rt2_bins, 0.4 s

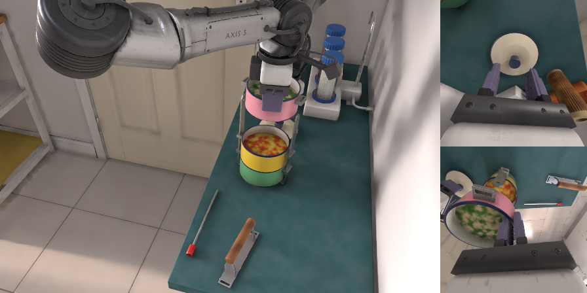R 382 -164 244, 0 0 -100, 46 -89 0, 6. L 312 40 75, 0 0 -100, -88 48 0, 48. Base. Camera 653 -719 681, -43 60 -67, 81 59 1

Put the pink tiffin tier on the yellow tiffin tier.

0 128 128 122 128 128 128 255 128 128 128 128 128 128 125 128 128 128
